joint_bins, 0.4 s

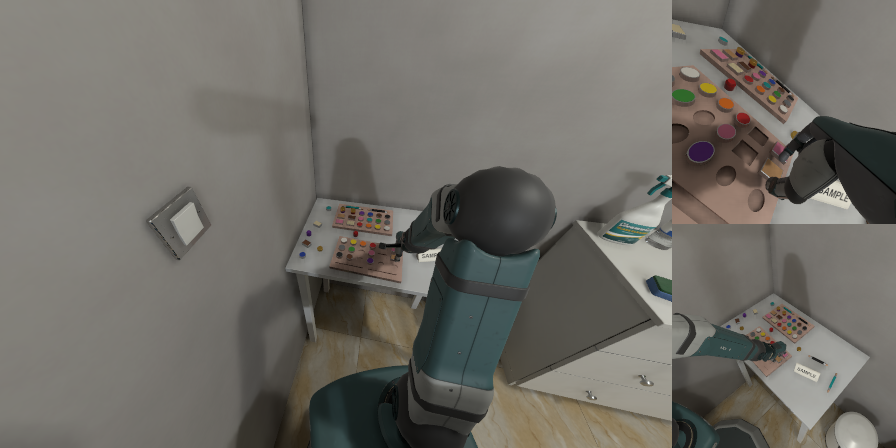R joints 20 17 131 -5 4, 510 -143 42, 2 4 -100, 92 -39 0, 15, tips 15 26 124, 15 69 125, 7 43 70. Torso joints 530. Base. Camera 22 160 687, 72 -11 -68, -15 -99 0

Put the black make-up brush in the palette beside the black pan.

143 137 93 154 80 33 128 128 128 128 126 128 128 128 128 128 128 128 128
